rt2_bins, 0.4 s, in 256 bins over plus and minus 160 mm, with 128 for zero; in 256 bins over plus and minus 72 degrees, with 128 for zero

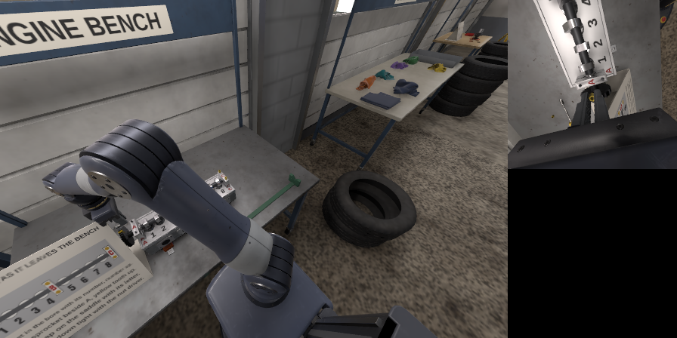R 496 282 223, -1 0 -100, -100 1 1, 9. Base. Head -40 48. Camera 1 103 778, 51 -43 -74, -65 -76 0

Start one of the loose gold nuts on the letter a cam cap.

0 147 124 100 128 128 128 255 128 128 128 128 128
